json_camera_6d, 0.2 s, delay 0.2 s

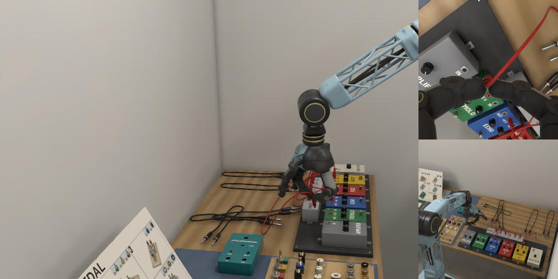R 300 169 1530, 8 92 39, -65 -25 72, 2, tips 0 -15 159, 30 95 176, 0 11 160, -30 95 176. Base. Camera 722, -5 -96 -27
{"arm": {"position": [0.300, 0.169, 1.530], "rotation": [-0.759, 0.307, -0.574, -0.646, -0.248, 0.722], "gripper": 0.002, "thumb": [0.000, -0.015, 0.159], "index": [0.030, 0.095, 0.176], "middle": [0.000, 0.011, 0.160], "ring": [-0.030, 0.095, 0.176]}, "base": [0.000, 0.000, 0.000]}

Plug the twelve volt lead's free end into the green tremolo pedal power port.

{"arm": {"position": [0.321, 0.158, 1.561], "rotation": [-0.446, 0.256, -0.858, -0.895, -0.120, 0.429], "gripper": 0.000, "thumb": [0.000, 0.001, 0.149], "index": [0.030, 0.096, 0.176], "middle": [0.000, -0.012, 0.145], "ring": [-0.030, 0.095, 0.176]}, "base": [0.000, 0.000, 0.000]}
